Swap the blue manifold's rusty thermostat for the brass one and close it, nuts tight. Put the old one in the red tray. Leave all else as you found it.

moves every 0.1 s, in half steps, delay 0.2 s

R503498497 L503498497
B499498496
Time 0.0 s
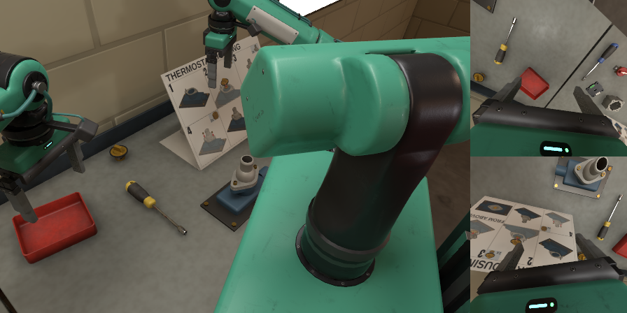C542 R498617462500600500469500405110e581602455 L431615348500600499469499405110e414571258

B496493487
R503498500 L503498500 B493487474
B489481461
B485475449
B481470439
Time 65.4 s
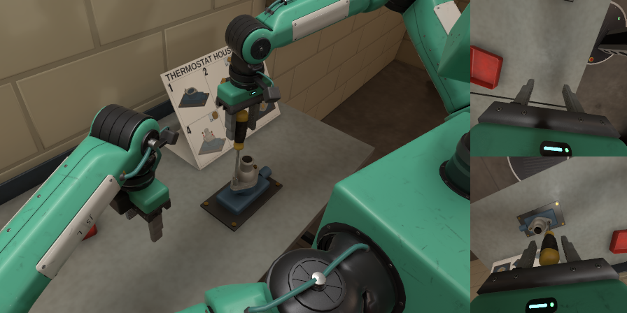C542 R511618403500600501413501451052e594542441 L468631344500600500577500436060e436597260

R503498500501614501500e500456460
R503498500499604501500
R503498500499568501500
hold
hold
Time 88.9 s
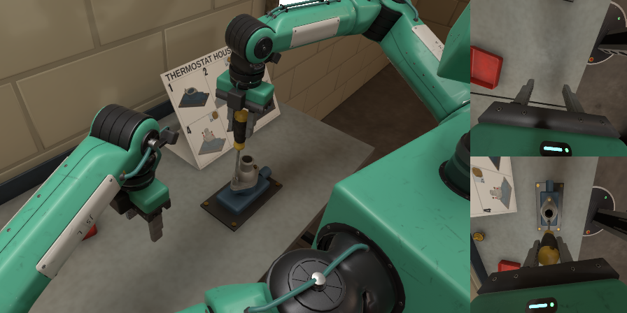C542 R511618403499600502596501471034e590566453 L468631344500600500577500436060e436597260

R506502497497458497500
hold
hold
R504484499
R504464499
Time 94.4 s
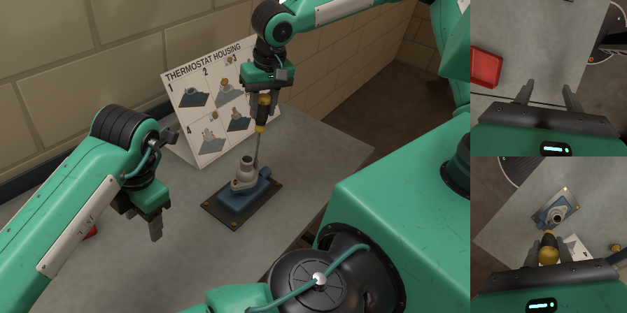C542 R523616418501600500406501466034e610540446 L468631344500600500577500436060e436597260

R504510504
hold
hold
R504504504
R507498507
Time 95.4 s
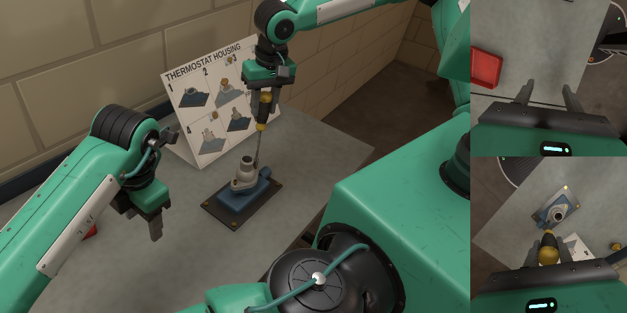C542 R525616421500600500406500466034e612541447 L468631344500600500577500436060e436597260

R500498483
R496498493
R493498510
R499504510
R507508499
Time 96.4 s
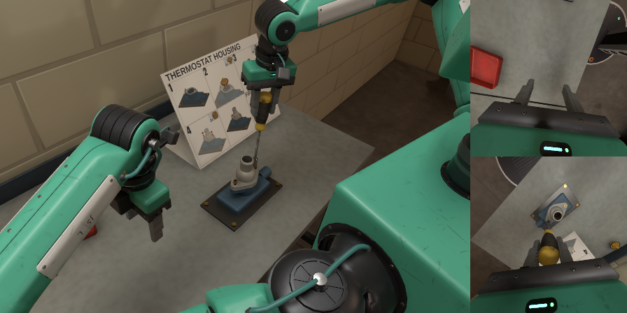C542 R524616420499600501406500466034e612541447 L468631344500600500577500436060e436597260

R510500493
R510498490
R508498489
R507498487
R507498490
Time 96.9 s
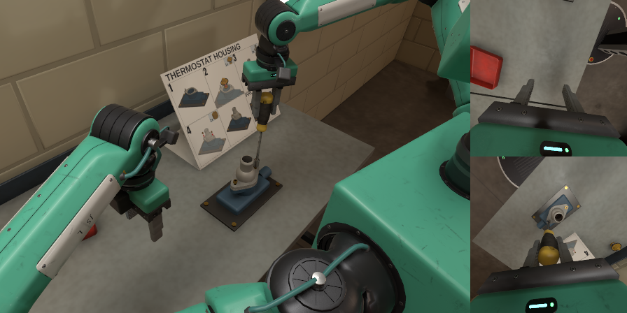C542 R525616419500600500406500466034e612541447 L468631344500600500577500436060e436597260

R499498501e493498496
R493498513
R503498508
R517500500
R513504496
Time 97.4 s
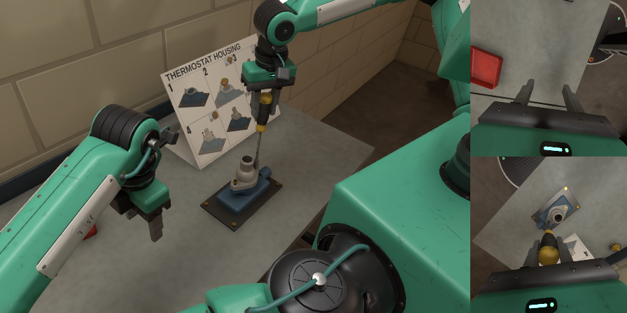C542 R524616419500600500406500466034e612540447 L468631344500600500577500436060e436597260

R501510496
R496510499
hold
hold
hold
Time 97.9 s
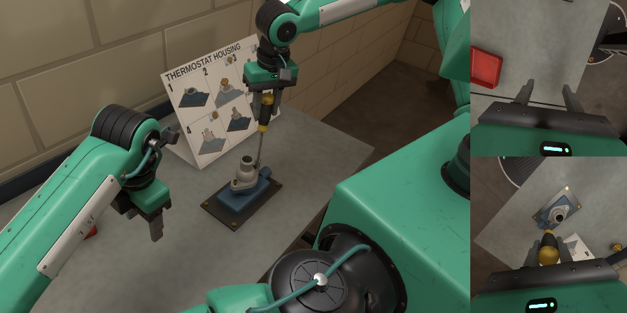C542 R525616419501600501406501466034e611540446 L468631344500600500577500436060e436597260

R503502500
R501496499
R499494499499504501500
R499494499500510500500
R500498500
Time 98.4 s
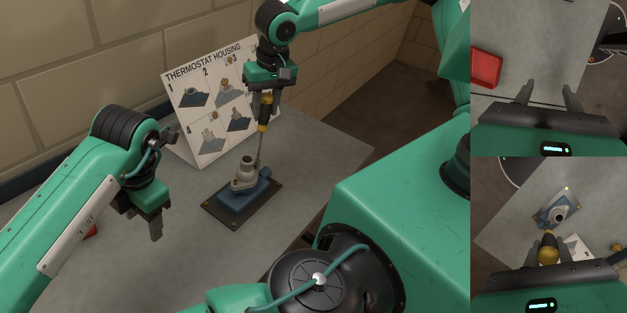C542 R525616419500600500406500467034e612540447 L468631344500600500577500436060e436598260

R501502499
R499502501
R496498501
R493498501
R496498501
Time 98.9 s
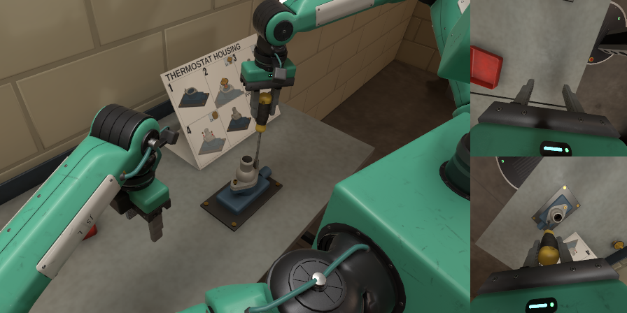C542 R523616419501600500405501470034e610540446 L468631344500600500577500436060e436597260

R507498501
R518498501
R511498494
R497500489e487494493
R494504492
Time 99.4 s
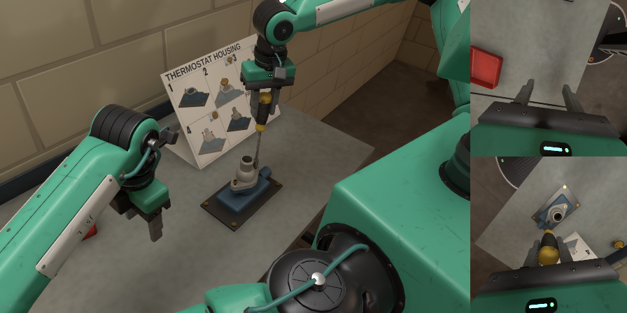C542 R524616419500600500405500470034e611541447 L468631344500600500577500436060e436597260

R500510503
R506510506
hold
R504510504
hold
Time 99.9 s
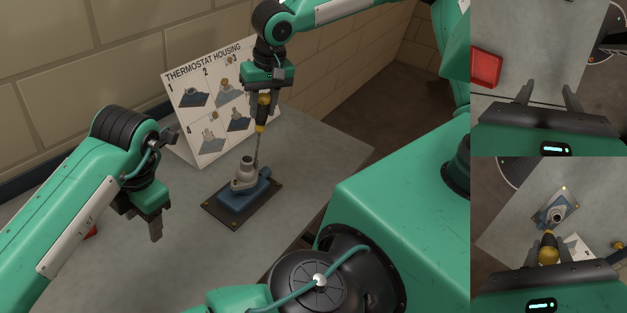C542 R524616418500600500405500470034e610540446 L468631344500600500577500436060e436597260

hold
R504502501
R506496503
R504494504501490501500
R506494503501480501500
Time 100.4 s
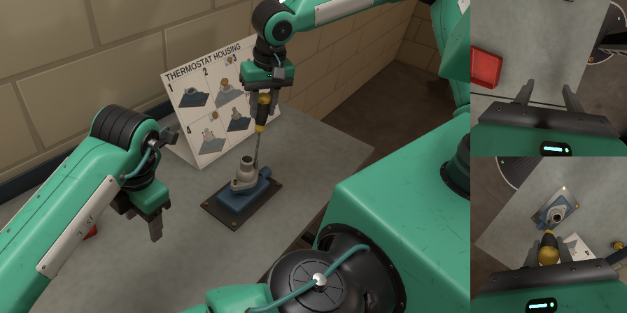C542 R524616419501600500405501470034e610540446 L468631344500600500577500436060e436597260

R504498501500484500500
R504500501
R503502503
R506500506
R507498507
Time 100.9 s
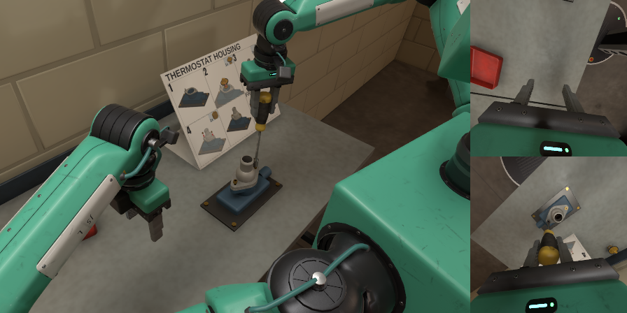C542 R524616420501600500408501461034e611541447 L468631344500600500577500436060e436597260

R507498507
R506498494
R501498484
R496498493
R493500507
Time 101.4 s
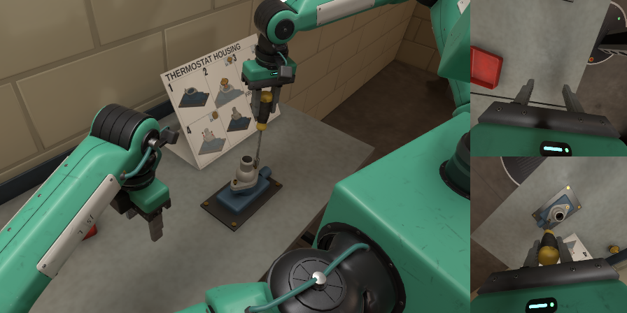C542 R524616420501600500408501461034e611541447 L468631344500600500577500436060e436597260

R500504508
R508508500
R510510496
hold
hold
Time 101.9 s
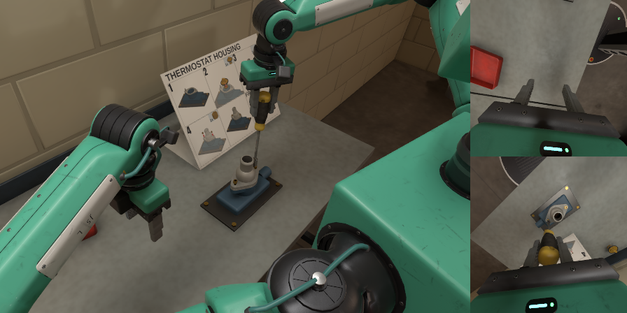C542 R524616420499600501408500461034e611542448 L468631344500600500577500436060e436597260

hold
R506502500e496496496
R507494499
R506492497501506499500
R504494496500514500500
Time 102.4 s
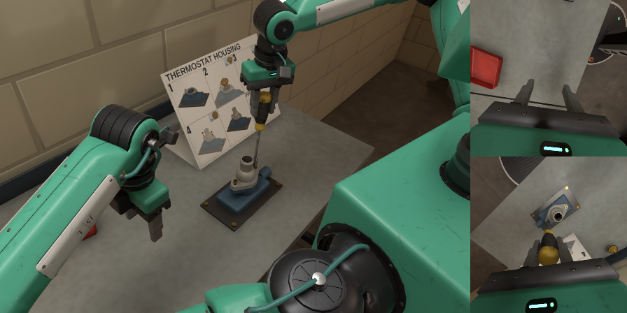C542 R524616420500600500408500461034e611541447 L468631344500600500577500436060e436597260

R504500496
R504502499
R506500497
R508498494
R510498490
